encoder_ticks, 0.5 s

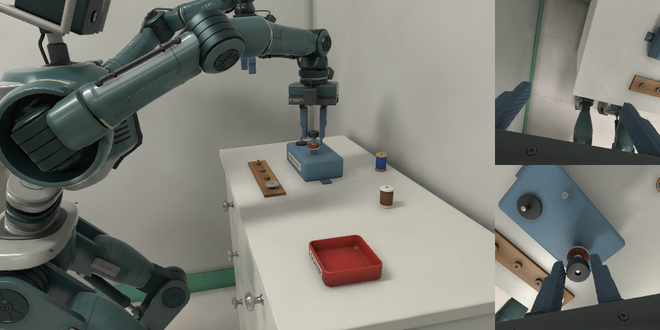R joints 116 -2 -128 49 -44 83 160, 574 -31 110, -1 0 -100, 85 -52 -1, 31. L joints 133 43 -114 80 -61 103 -146, 482 280 245, 0 0 -100, 0 -100 0, 110. Torso joints 243. Base. Camera 259 -879 371, 16 92 -35, 98 -19 -7
3373,2029,588,2607,1545,2991,3864,31,3565,2535,754,2954,1353,3218,382,110,243,0,0,2048

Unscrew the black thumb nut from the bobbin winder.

3338,2054,685,2608,1445,3024,3223,0,3565,2534,754,2954,1353,3218,382,110,243,0,0,2048
